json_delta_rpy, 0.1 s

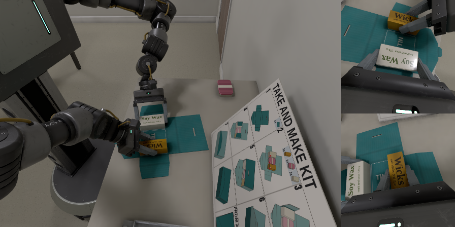R 515 1 802, 59 37 -72, 53 -85 0, 39. L 456 100 802, 37 -59 -72, -85 -53 0, 95. Camera 766 -302 1397, -33 58 -74, 90 44 -5

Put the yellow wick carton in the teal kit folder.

{"right": {"position": {"x": 0.8, "y": -0.6, "z": -0.2}, "grip": 0.58}, "left": {"grip": 1.00}}
